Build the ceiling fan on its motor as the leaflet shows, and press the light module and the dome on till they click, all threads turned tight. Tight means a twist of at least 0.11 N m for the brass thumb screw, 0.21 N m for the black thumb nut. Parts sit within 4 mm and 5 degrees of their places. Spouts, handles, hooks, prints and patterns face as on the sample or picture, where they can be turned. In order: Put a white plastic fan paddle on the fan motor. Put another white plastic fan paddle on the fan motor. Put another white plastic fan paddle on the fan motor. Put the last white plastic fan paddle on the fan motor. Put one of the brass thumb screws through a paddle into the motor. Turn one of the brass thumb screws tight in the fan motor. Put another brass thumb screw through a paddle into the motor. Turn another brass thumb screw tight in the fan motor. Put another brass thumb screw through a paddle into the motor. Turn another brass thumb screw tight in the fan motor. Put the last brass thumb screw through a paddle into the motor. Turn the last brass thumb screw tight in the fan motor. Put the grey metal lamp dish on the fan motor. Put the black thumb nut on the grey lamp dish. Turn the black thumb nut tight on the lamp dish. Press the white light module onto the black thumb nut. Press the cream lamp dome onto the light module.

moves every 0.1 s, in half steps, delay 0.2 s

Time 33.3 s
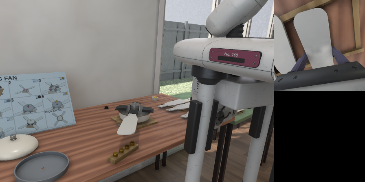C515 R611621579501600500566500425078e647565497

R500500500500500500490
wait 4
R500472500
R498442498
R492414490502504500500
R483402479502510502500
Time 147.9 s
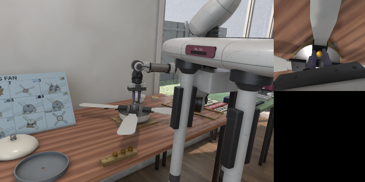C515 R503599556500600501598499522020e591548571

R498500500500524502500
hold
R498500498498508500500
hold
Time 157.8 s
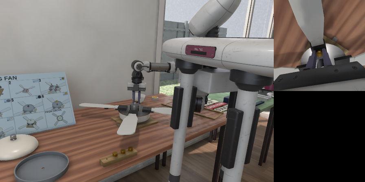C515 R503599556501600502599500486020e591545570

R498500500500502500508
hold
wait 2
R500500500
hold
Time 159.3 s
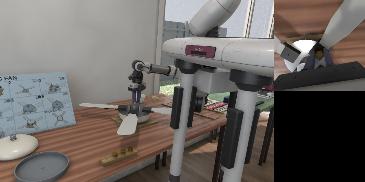C515 R503599556499600501564500577028e590555573

R500500500500434500500
hold
R500500500500496498500
hold
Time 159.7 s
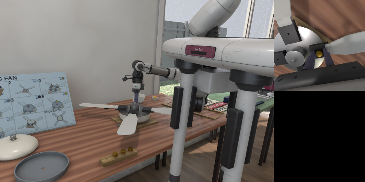C515 R503599556498600500509500600028e589561574

hold
R500500500500502500484
R500500500500510500500
R500500500500552500500
R500500500500596500500
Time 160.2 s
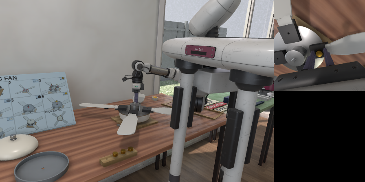C515 R503599556499600500509500600028e589561574

R500500500500618500500
R500500500500462500500
hold
hold
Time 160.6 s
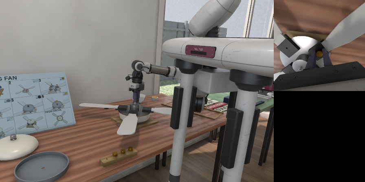C515 R503599556499600501561500579021e590556573

hold
hold
R500500500500532500500e510452490
R500500500500564500500
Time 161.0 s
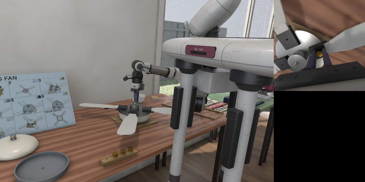C515 R503599556499600500527500596020e589559574

R500500500500568500500
R500500500500554500500
R500500498500532500500
hold
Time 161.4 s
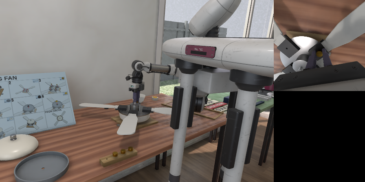C515 R503599556499600501558500582020e591551572

hold
R500500500500512500500
R500500500500522500500
R498500500500518500500
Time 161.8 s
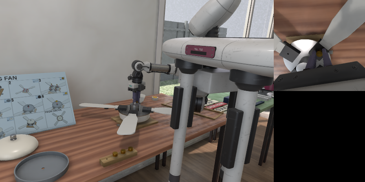C515 R503599556499600501568500573020e591550571

hold
hold
R500500498500514500500
R500500498500524500500
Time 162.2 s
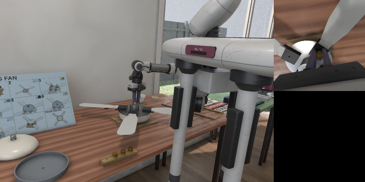C515 R503599556500600501575500566020e591549571

R498500498500518500500
R498500500
hold
hold
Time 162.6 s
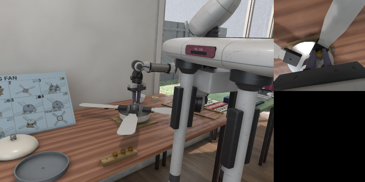C515 R503599556500600501582499557020e591548571

R498500498500514502500
R498500498500524502500
R498500498498518500500
hold
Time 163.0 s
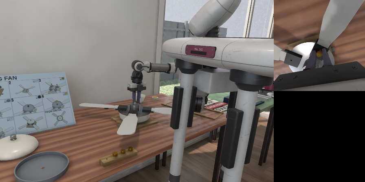C515 R503599556500600502586500551020e591547571

hold
R498500498500512502500
R498500498500524502500
R500500498500518500500
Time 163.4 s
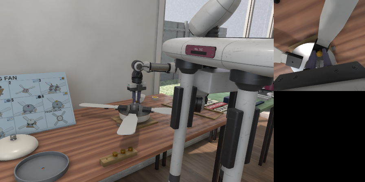C515 R503599556500600501589500546020e591547571

hold
R498500498
hold
R498500498500504500500
R498500498500514500500
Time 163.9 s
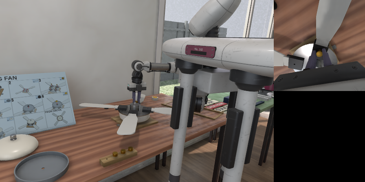C515 R503599556500600501593500538020e591546570

R498500498500522500500e502486496
R498500498498518500500
hold
hold
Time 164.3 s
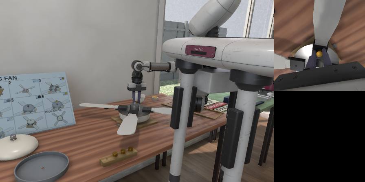C515 R503599556500600502596499528020e591544570

R498500498500512502500
R498500498500522502500
R498500498500518500500
R498500498500508500500
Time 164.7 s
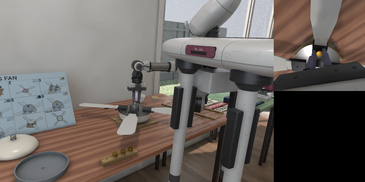C515 R503599556500600501598500521020e591544569

hold
hold
R498500498500512500500
R498500498500522500500
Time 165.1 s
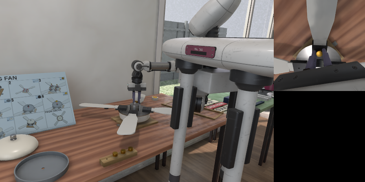C515 R503599556500600501599499516020e591543569

R498500500500518502500
hold
hold
R498500498500502500510
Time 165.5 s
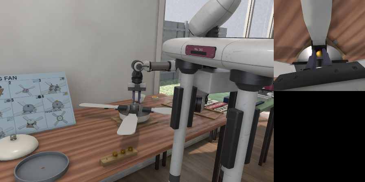C515 R503599556500600501600500506020e591542569

R498500498500502500508
hold
hold
hold
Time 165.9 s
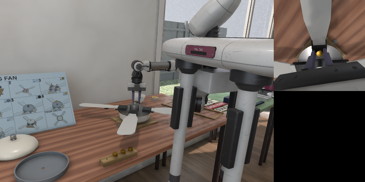C515 R503599556501600501600499505030e591541569

hold
hold
hold
R500500502500460500500
R500500502500420500500
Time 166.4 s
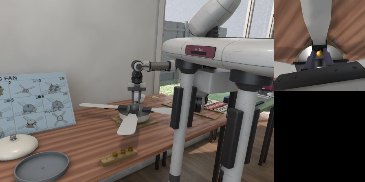C515 R503599555500600501600500505028e591541569

R500500500498404500500
R500500500500404500500
R498500500500402500500
R500500500500402500500
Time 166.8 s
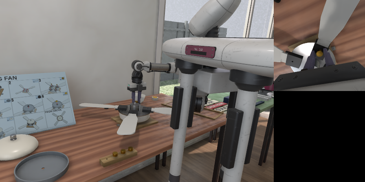C515 R503599556500600501583500556028e591547570

R500500500500404500500
R500500498500410500500
R500500498500442500500
R500502500500478500500
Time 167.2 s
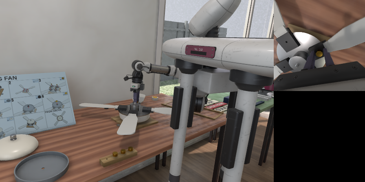C515 R503599556499600500527500596028e590554572

hold
hold
R500500500500502500484
R500500500500510500500
R500500500500552500500
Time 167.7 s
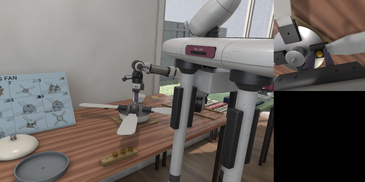C515 R503599555499600500509500600028e590557573

R500500500500596500500e506464492
R500500500500618500500
R500500500500622500500
R500500500500490500500
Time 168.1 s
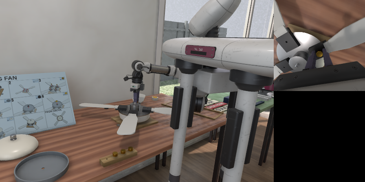C515 R503599556499600501544500590021e590553572

hold
hold
hold
hold
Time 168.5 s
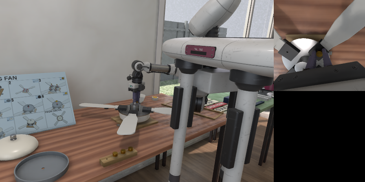C515 R503599556499600501560500580020e591551572

R500500500500532500500
R500500500500564500500
R500500500500568500500
R500500500500554500500
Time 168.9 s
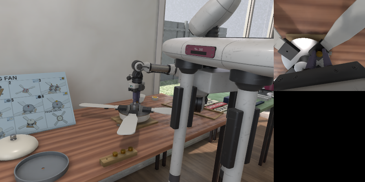C515 R503599556499600501566500575020e591551572

R500500500500530500500
hold
hold
R500500498500514500500
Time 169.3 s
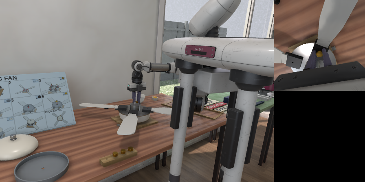C515 R503599556500600501589500545020e591547571

R500500498500524500500
R498500498500518500500
R498500500500508500500
hold
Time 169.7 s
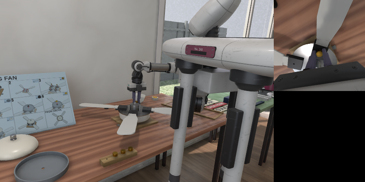C515 R503599556500600501593499536020e591546570

hold
R498500500500514500500
R498500500500524500500
R498500498500518500500
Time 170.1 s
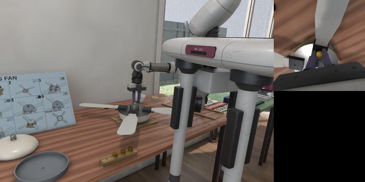C515 R503599556500600501594499535020e591546570

hold
hold
R498500498500514502500
R498500498500524502500
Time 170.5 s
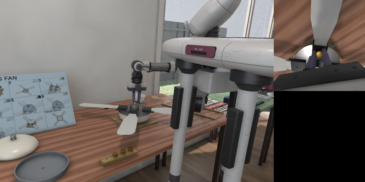C515 R503599556501600501597499524020e591544570

R498500500500518500500
R498500500
hold
hold
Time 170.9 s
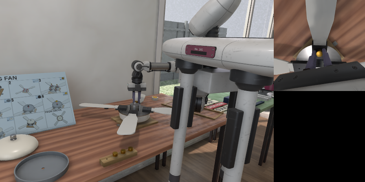C515 R503599556501600501599499514020e591543569

R498500500500514502500
R498500500500524502500
R498500498500518500500
hold
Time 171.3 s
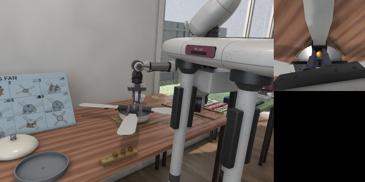C515 R503599556500600501600500507020e591543569

hold
R498500498500514500500
R498500498500524500500
R498500500500518500500
